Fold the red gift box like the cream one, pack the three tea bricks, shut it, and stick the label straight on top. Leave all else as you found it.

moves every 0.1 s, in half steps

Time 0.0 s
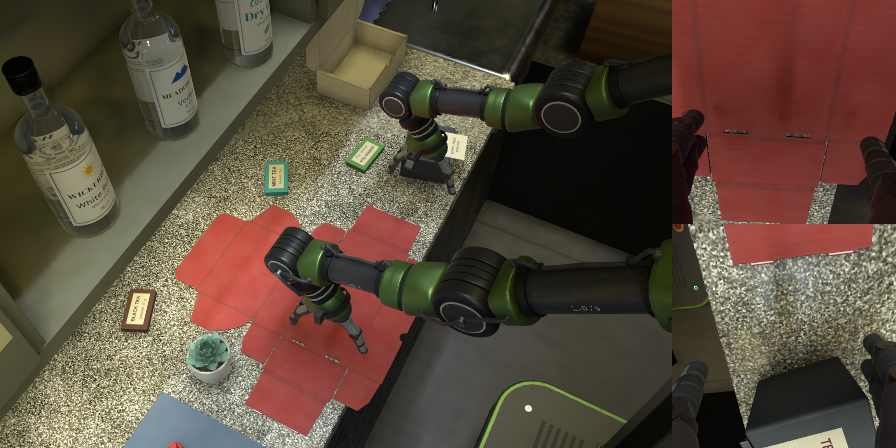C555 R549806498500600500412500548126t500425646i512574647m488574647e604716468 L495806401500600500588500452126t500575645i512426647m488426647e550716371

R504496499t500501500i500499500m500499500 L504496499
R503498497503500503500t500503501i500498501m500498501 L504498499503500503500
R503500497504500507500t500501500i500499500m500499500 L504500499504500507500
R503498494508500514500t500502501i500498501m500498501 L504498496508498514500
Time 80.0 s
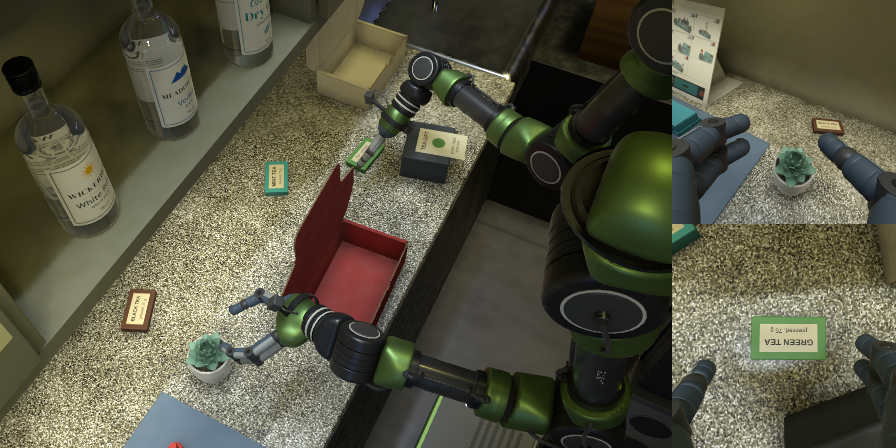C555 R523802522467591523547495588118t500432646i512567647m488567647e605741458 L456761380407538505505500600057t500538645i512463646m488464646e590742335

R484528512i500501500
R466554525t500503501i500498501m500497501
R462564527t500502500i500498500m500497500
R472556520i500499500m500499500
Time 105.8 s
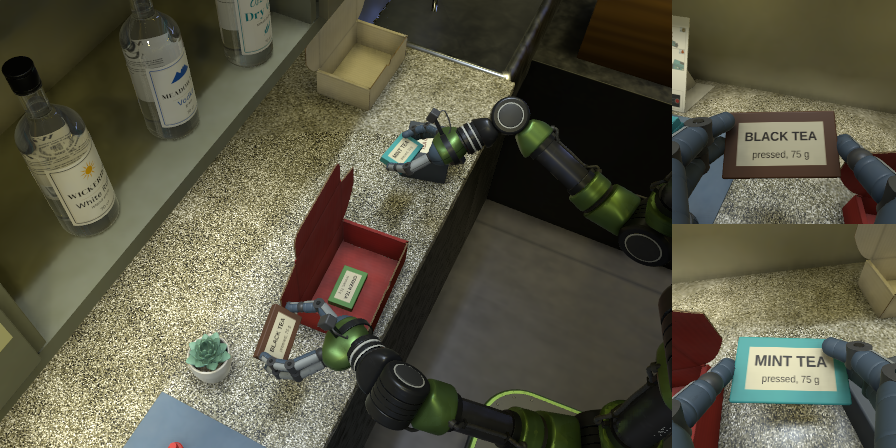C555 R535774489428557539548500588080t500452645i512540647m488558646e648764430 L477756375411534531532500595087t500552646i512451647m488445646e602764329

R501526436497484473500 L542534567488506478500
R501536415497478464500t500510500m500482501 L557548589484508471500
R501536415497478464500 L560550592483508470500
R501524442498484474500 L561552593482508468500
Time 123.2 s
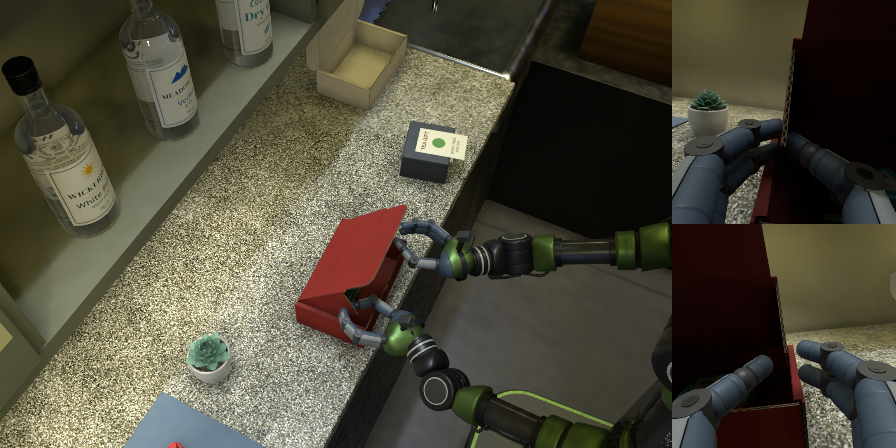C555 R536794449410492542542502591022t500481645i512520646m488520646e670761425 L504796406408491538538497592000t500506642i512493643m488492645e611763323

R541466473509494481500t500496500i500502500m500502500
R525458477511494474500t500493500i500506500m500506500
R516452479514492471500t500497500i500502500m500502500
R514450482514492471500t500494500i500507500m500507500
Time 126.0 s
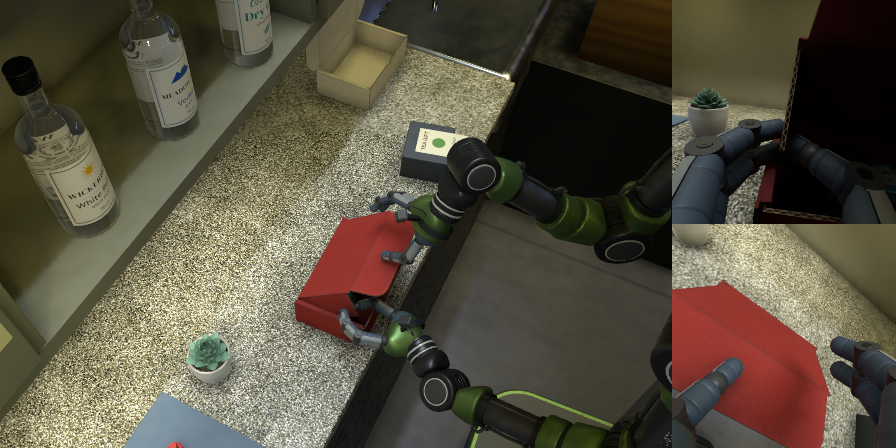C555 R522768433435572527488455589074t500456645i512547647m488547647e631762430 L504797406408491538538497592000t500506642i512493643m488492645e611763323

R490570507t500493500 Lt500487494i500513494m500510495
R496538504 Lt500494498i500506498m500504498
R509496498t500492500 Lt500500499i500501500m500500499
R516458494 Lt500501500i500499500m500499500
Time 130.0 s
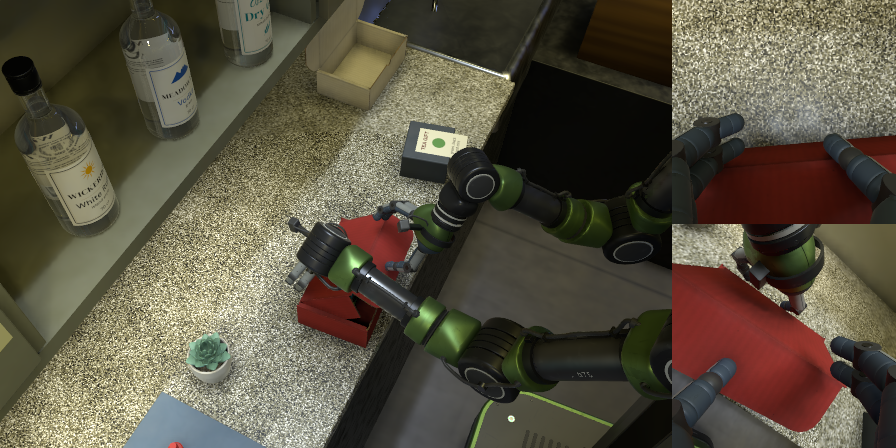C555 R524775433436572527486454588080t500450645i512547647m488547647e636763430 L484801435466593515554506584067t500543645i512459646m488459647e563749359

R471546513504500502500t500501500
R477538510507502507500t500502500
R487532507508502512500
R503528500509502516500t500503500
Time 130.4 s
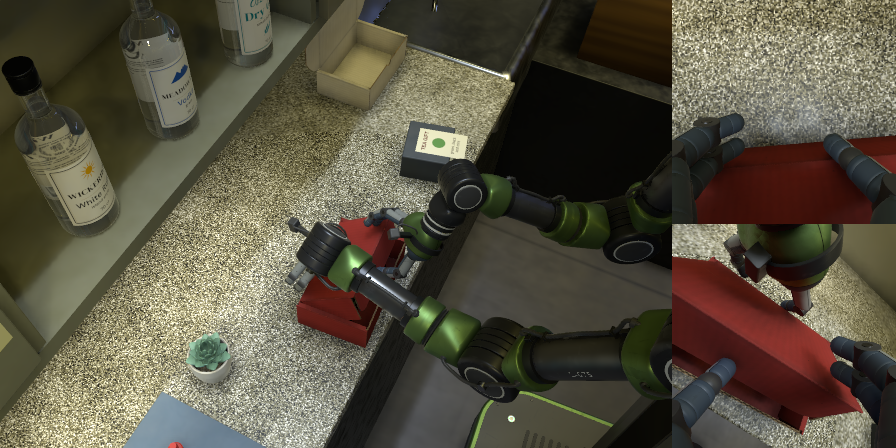C555 R520782435434569529488452587080t500450645i512547647m488547647e636763430 L484802435466593515554506584067t500543645i512459646m488459647e563748360

R510524496510502520500 Lt500500501
R513522493510502523500
R514524495510500523500
R514526495510500523500t500502501m500499500
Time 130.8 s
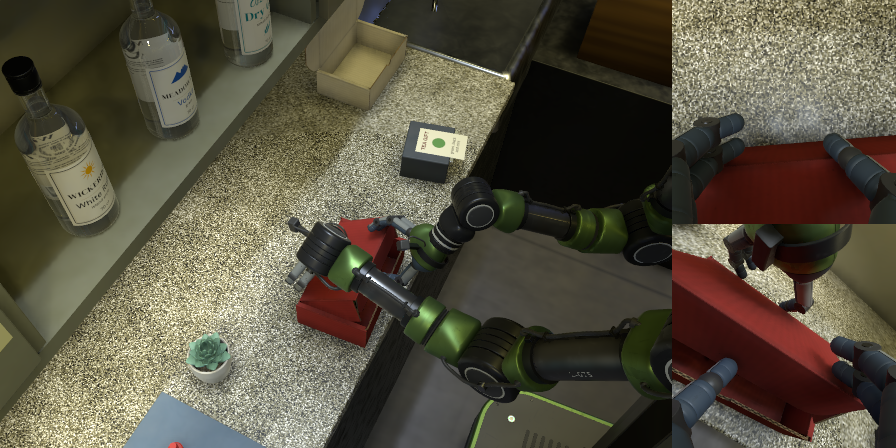C555 R521786434426559533494446584079t500451645i512547647m488548647e646764430 L484801435466593515554506584067t500543646i512459646m488459647e563748360

R514528495510500523500t500503501i500499500
R512524495508500517500t500506500i500496500m500497500
R510518496502498509500t500512500i500492500m500492500 Lt500499499
R509510498496496498500t500523497i500484499m500483499
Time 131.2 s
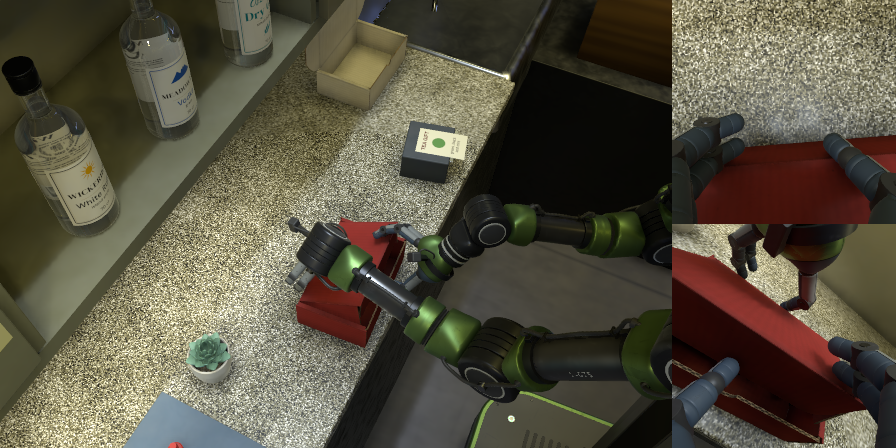C555 R523790434420549535499442581077t500453645i512545647m488549647e653763430 L484801435466593515554506584067t500543646i512459646m488459647e563748360

R507504499491494487500t500533493i500477497m500473497
R507500499488492481500t500527493
R504498499485492478500t500514497i500492499m500481498
R503498497485492478500t500501501i500502501m500489499 Lt500501500
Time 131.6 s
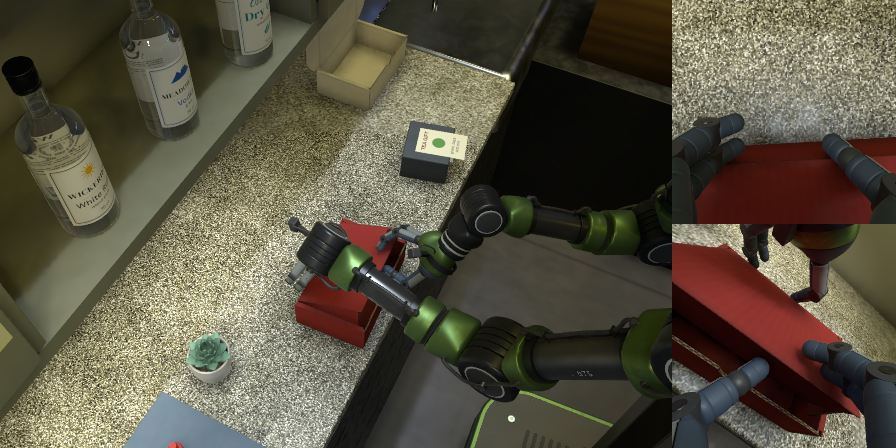C555 R525791434424559527489447584034t500479641i512523644m488538646e650764430 L484802435466593515554506584066t500542645i512459646m488459647e563748360

R503498497485492478500t500491504i500508502m500493500
R506498497485492478500t500486504i500511502m500498500
R504498499485494478500t500488503m500497500
R503502497477500481500t500488501i500507500m500499500
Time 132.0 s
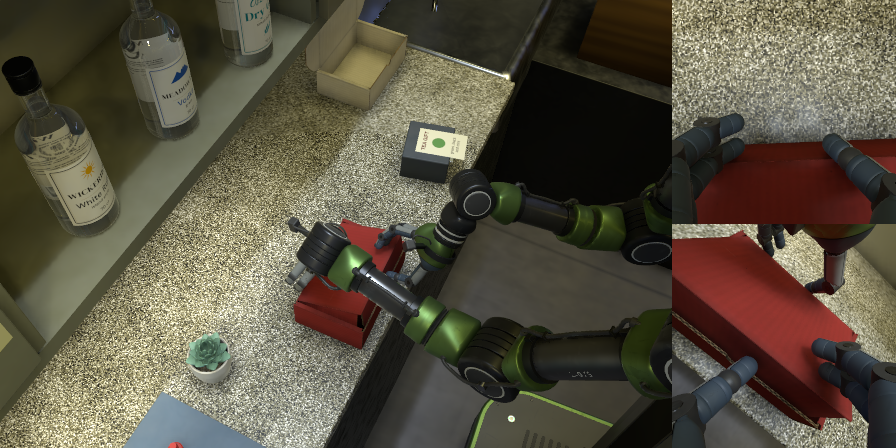C555 R526791433432571518478457588051t500467645i512533646m488537647e644763430 L484802435466593515554506584066t500542645i512459646m488459647e563748360

R502508496470508485500t500494500i500504500m500499500 Lt500501500
R500512497462514488500t500498500
R499512499464518490500i500502500m500499500 Lt500501500
R496512498471526494500
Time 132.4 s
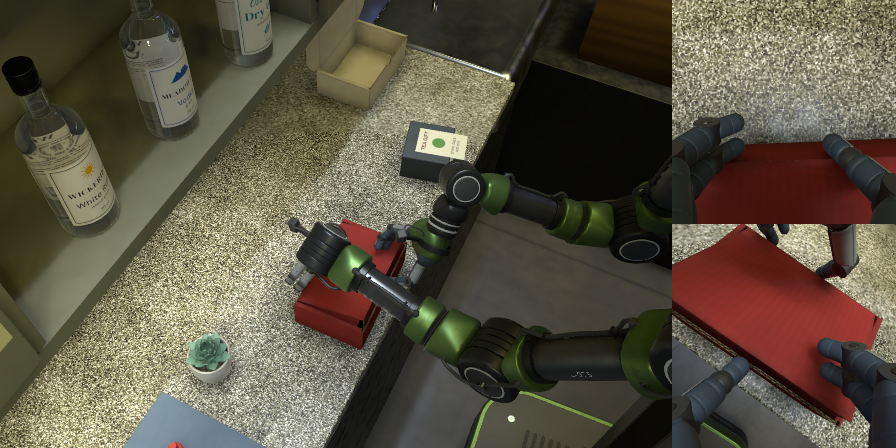C555 R526793433438578508480474595058t500461646i512536646m488538647e640763431 L484802435466593515554506584066t500542645i512459646m488459647e563749359

R492512497479534498500t500499500
R490512495484540501500t500499500
R489510497487542504500 L501494499
R487510498491536502500t500502500 L500476500500498500500t500501501
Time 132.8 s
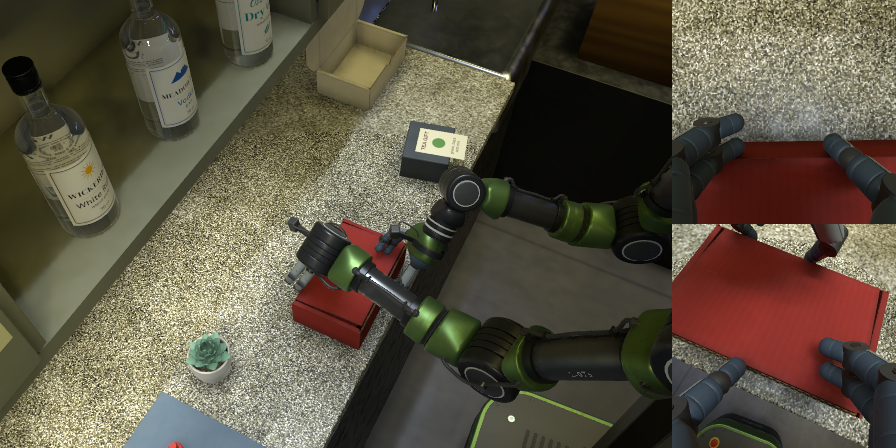C555 R525795432442581510500487599062t500459646i512537646m488538647e642763431 L484801435466593515554506584067t500542645i512459646m488459647e563748360

R489510500497528500500t500503500m500500499 L496454498500496500500
R492508500501520499500t500503500m500501500 L498428483
R496504498501518499500m500501500 L503412462i500500501
R504484496 L509414448500502503500t500496499i500503500m500503500
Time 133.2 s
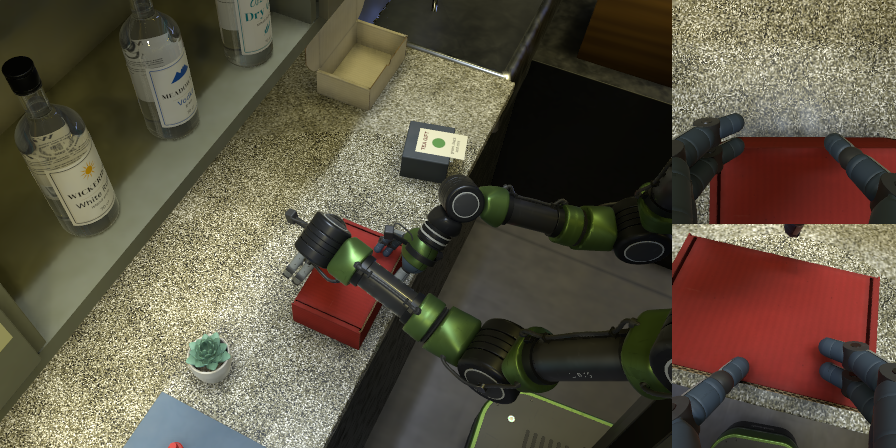C555 R522797433445581519518489598059t500462645i512537646m488538646e642763430 L484791433466593515553506585068t500544646i512459646m488459647e563749358

R516462496 L515424445501506507500t500498499
R533456518507498502500 L522444453502510509500t500496500i500503500m500503500
R550466546511494503500i500499500m500499500 L526462460504514513500t500491499i500507500m500507499
R568480574517492506500 L528472466505516514500t500497500i500503500m500503500
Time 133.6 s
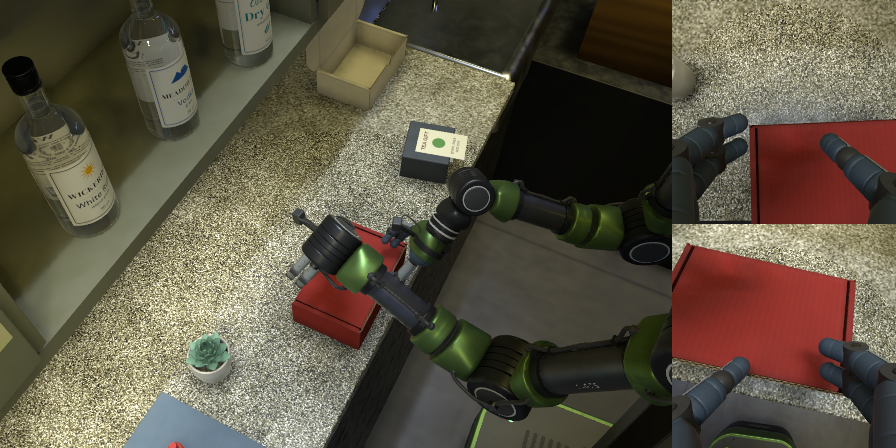C555 R527791436444580522518486597058t500462646i512537646m488538646e645764430 L487780424462591518557508582059t500538646i512463646m488463647e567753353

R578490591519490509500t500501500 L527476467504518516500t500493499i500506500m500506500
R581494600522488509500m500499500 L527478467504518516500t500483497i500514498m500514498
R582496601524486508500 L526478466504516516500t500495500i500505500m500505500
R582498601525486510500t500504500i500497500m500497500 L526478466505516514500t500496500i500504500m500504500
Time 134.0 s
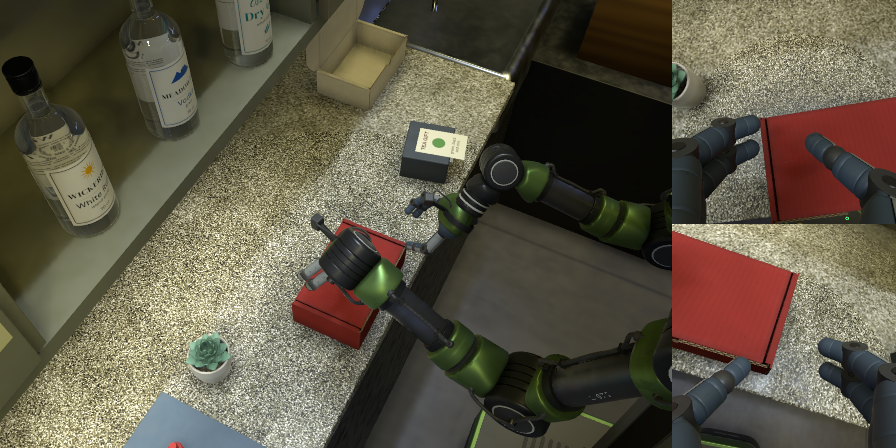C555 R539790451438574526513477596057t500463646i512537646m488537647e657763427 L491776419456586524564511576037t500527644i512472646m488472646e574757348

R582500601528486513500t500502500 L526478466506518516500t500502502i500500501m500500501
R585500601530486515500t500506499i500495500m500495500 L526478466506518516500t500498500i500502500m500502500
R585498601533484518500t500501500i500498500m500498500 L527480467505518514500t500499501
R585498601535484520500t500504500i500497500m500497500 L527478467505518514500t500495499i500504499m500504499
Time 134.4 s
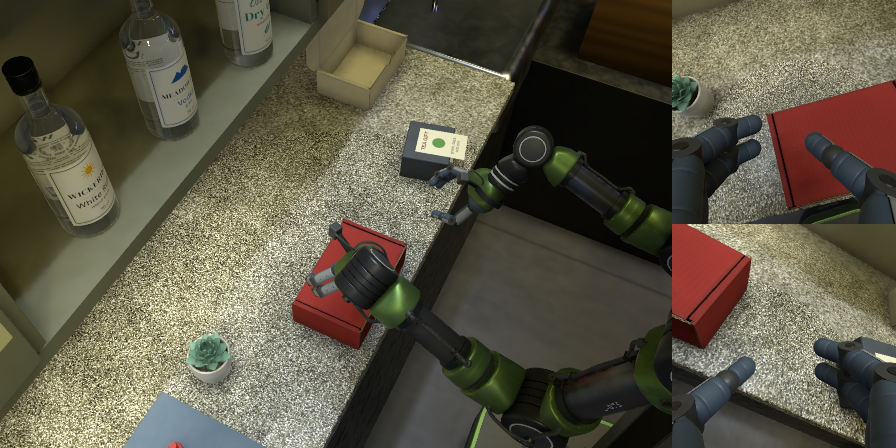C555 R555789472428562532506460591048t500467645i512533646m488533647e664762418 L496771412450580534571516568036t500526645i512474646m488474646e580759342

R585500601536484519500t500500501i500499500m500499500 L526478466504516516500t500487496i500510498m500510498
R583500603535484517500 L526478466504516516500t500497501i500504501m500504501
R585500604535484517500t500501500 L527478467504518516500t500498501i500502501m500502501
R585500604533484518500t500501500i500499500m500498500 L526478466506518516500t500503502i500499501m500499501
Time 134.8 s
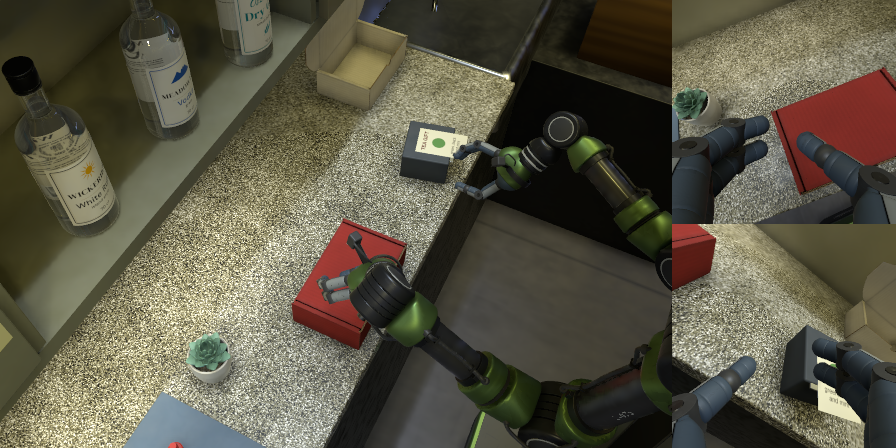C555 R570789491418545535502442581047t500468646i512532646m488532647e659761411 L500767407447574541576521561024t500520645i512479646m488479646e585761338

R585500604533484518500i500499500m500499500 L527480467506518516500t500492497i500506498m500506498
R585500604533484518500t500504499i500497500m500497500 L526478466506516516500t500498500i500503500m500503500
R581500600532486517500t500501500i500498500m500498500 L525480469504516516500t500498501i500503501m500504501
R558498569524490511500i500499500 L518486478t500500501i500500501m500500501
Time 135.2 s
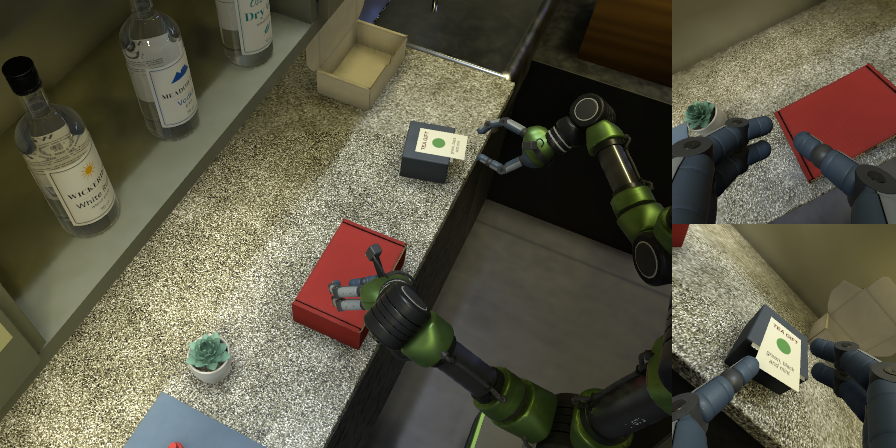C555 R585788509410528533503427568042t500470645i512530647m488530647e650763418 L505763401445567550580527553018t500517645i512482646m488482646e591763334

R528498534 L509492489501506504500t500487495i500510497m500510497
R508498509 Lt500500501i500502500m500501500
Lt500495498i500505498m500505498
Lt500506503i500497502m500497502
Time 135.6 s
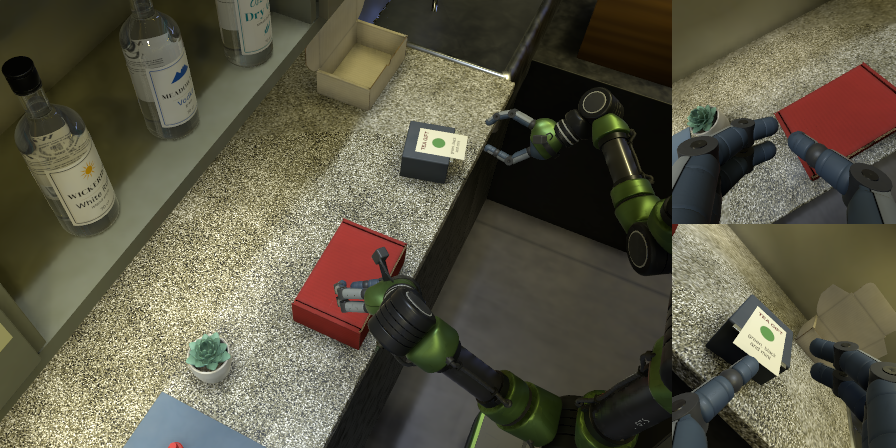C555 R588788514409524533503424564043t500470646i512530647m488530647e649763421 L506763400445565552581528551009t500512644i512487645m488487645e592763333

hold
Lm500497501
R500506500507498499500t500503499i500498500m500498500 Li500499500
R497514500520492495500t500506498i500496499m500495499 Lt500501500
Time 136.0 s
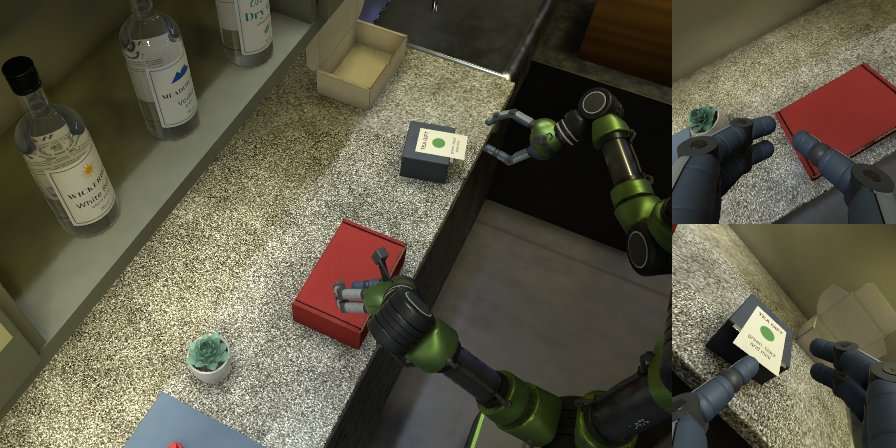C555 R588788514409524533502423564042t500470646i512530647m488529647e649763421 L506763400445566551581528551015t500516646i512485647m488485646e592763333

R494522500531488493500t500502500i500499500m500499500
R493526501537484490500t500505499i500496499m500496499
R493526501540484490500t500499500i500500501m500500501
R494526503539484489500t500504500i500497500m500496500
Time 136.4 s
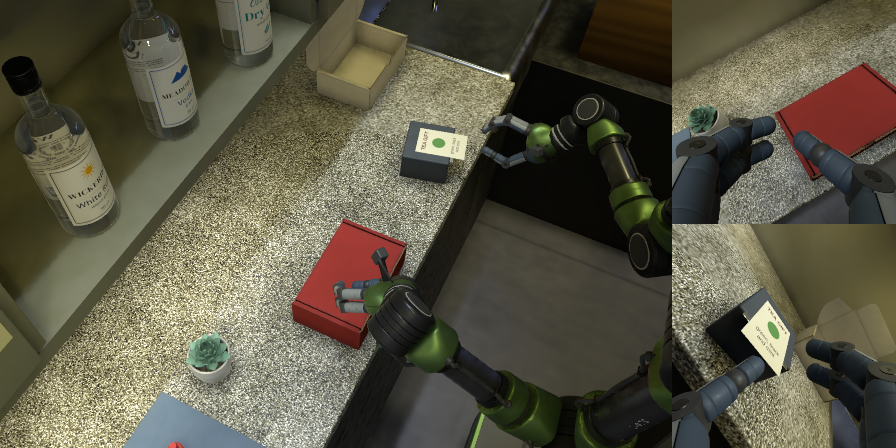C555 R586793514407522529493411545034t500475644i512526646m488526646e650763420 L506763400445566551581528551015t500517646i512485646m488484646e592763333

R494526503539486489500t500501501m500498500
R494526503540486490500t500502500
R493526501539486492500t500506499i500495499m500495499
R490526501537486490500t500501500i500500501m500499500
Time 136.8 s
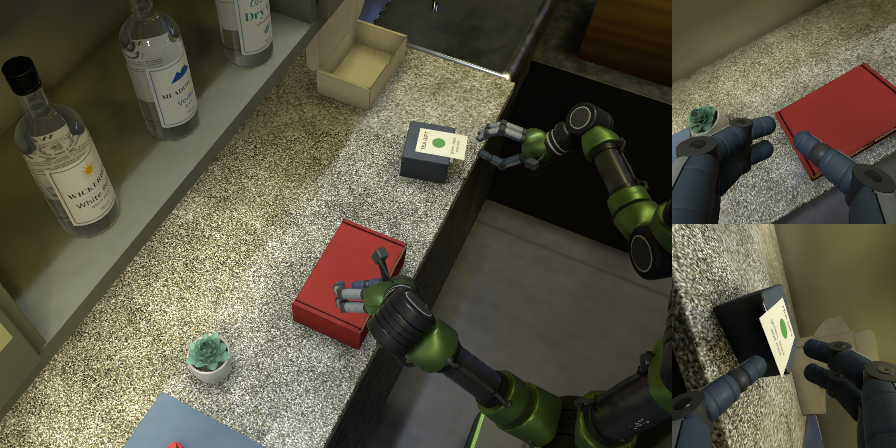C555 R585798515406521526485404521029t500477645i512524646m488523646e650763419 L506763400445566551581528551015t500517646i512485646m488484646e592763333

R484522504533488491500t500503500i500498500m500497500
R476516506521492494500t500499501i500498501
R464510508t500501500i500498500m500499500
R457506509t500505499i500495499m500496499
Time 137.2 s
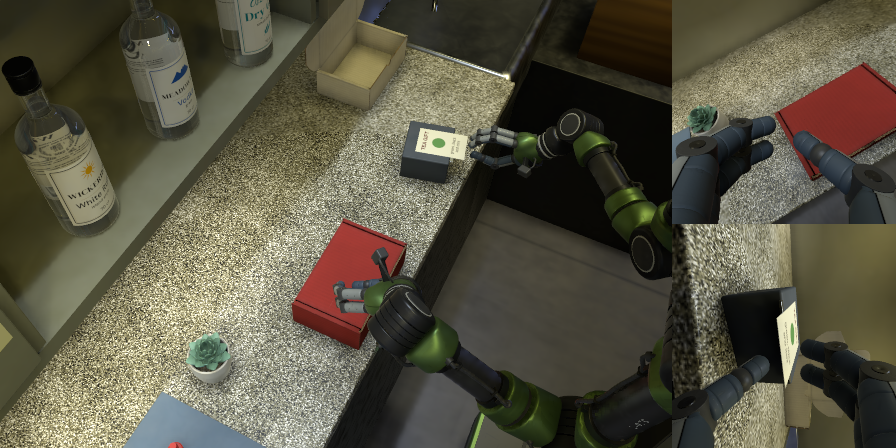C555 R581801516405521523480402506025t500479645i512522647m488521646e651763420 L506763400445566551581528551015t500517646i512485646m488484646e592763333

R463504510t500501500i500499500m500500501
R480500505t500504499i500496499m500496500
R493498501500500500500t500498501i500499501m500500501
Rt500503499i500497499m500497499
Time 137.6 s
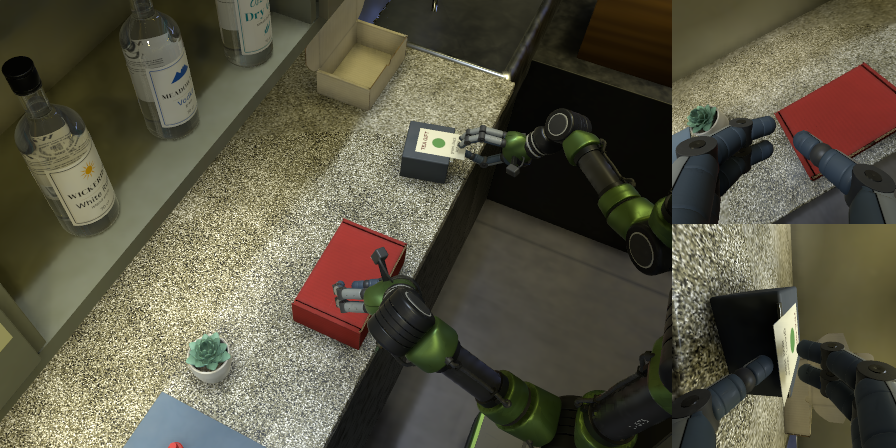C555 R576802517405521523480402506019t500482644i512519646m488518646e650763423 L506763400445566551581528551015t500517646i512485646m488484646e592763333

Rt500501501i500498500m500498500
Rt500502500
Rt500505499i500495499m500495499
Rt500501500i500499500m500499500
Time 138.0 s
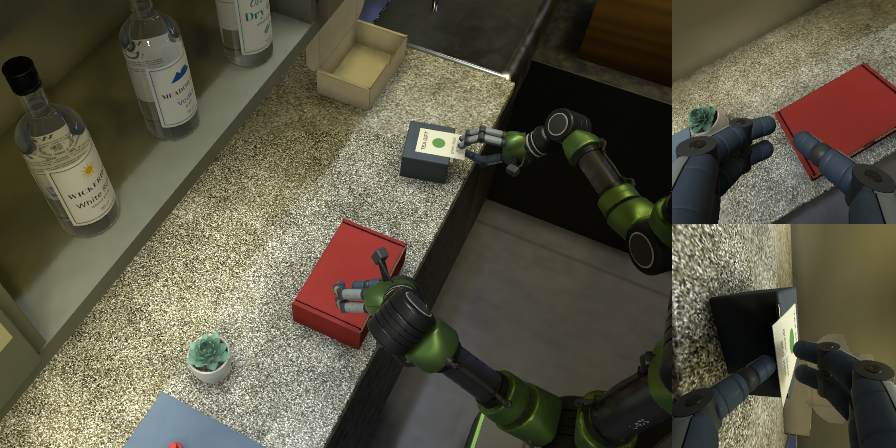C555 R575802517405521523480402505015t500484645i512516646m488516646e650763423 L506763400445566551581528551015t500517646i512485646m488484646e592763333

Rt500504499i500497499m500497499
Rt500498501i500501501m500501501
Rt500503499i500498499m500497499
Rt500499501i500499501m500499501
Rt500502500i500499500m500499500
Rt500506498i500496499m500496499
Rt500501500i500499500m500499500
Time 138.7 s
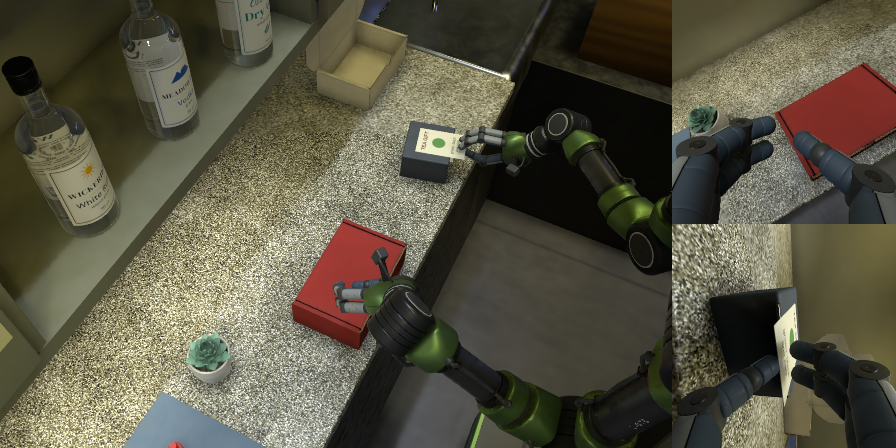C555 R575802517405521523480402505008t500488644i512513646m488513646e650763423 L506763400445566551581528551015t500517646i512485646m488484646e592763333

Rt500504499i500496499m500496499
Rt500496502i500502501m500502501
Rt500501500i500499500m500499500
Rt500499501i500499501m500500501
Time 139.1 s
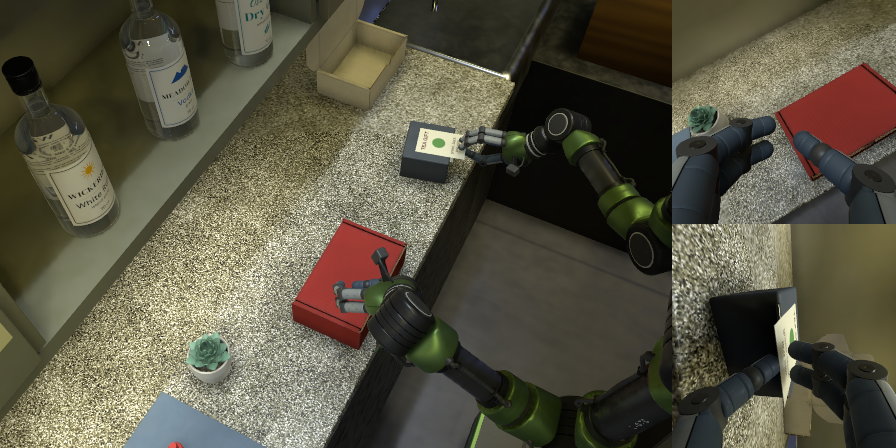C555 R575802517405521523480402505006t500489645i512512646m488511646e650763423 L506763400445566551581528551015t500517646i512485646m488484646e592763333

Rt500502500i500499500m500498500
Rt500507497i500495498m500494498
Rt500501500i500499500m500499500
Rt500503499i500497499m500497499
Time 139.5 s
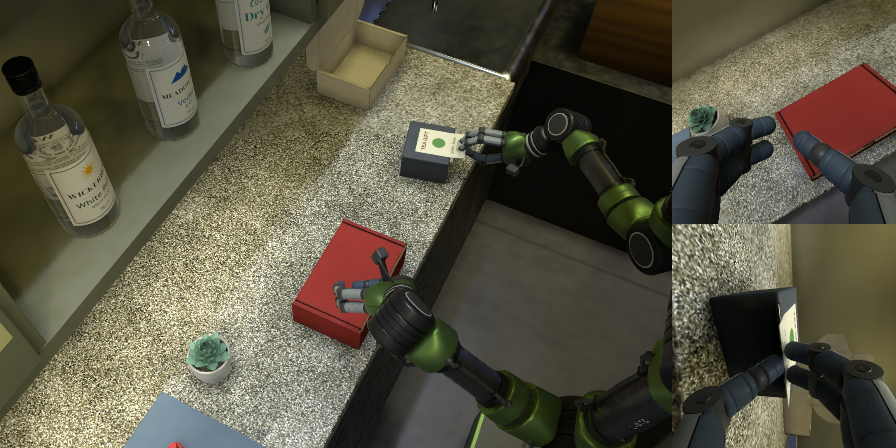C555 R575802517405521523480402505000t500492644i512509645m488509646e650763423 L506763400445566551581528551015t500517646i512485646m488484646e592763333

Rt500506498i500495499m500495498
Rt500509496i500492497m500492497
hold
Rm500492497
hold
